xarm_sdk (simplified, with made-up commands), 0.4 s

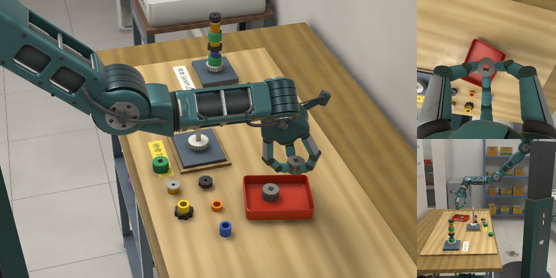R 347 511 130, 8 21 -97, 63 -77 -12, 30, tips 0 -28 152, 24 14 152, -13 7 152. Base. Camera 878 -333 962, -52 59 -62, 75 67 0
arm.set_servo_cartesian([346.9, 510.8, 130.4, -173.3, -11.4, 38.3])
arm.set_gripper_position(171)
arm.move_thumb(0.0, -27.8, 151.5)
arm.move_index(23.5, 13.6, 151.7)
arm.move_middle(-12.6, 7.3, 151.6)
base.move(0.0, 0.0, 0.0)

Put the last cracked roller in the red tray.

arm.set_servo_cartesian([346.4, 510.3, 100.1, -173.2, -11.4, 38.3])
arm.set_gripper_position(83)
arm.move_thumb(0.0, -22.4, 149.6)
arm.move_index(16.4, 9.5, 148.8)
arm.move_middle(-9.4, 5.2, 149.8)
